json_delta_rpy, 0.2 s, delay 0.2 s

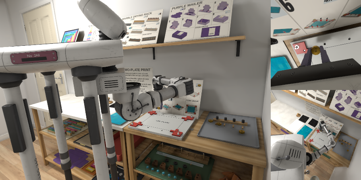R 483 507 872, 0 -1 -100, 79 -61 0, 27. Base. Camera 238 -739 1326, 5 97 -23, 99 -7 -7

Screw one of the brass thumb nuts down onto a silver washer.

{"arm": {"position": {"x": -17.4, "y": 17.8, "z": -6.7}, "rotation": {"roll": 0.2, "pitch": 0.2, "yaw": 6.4}, "grip": 0.00}}
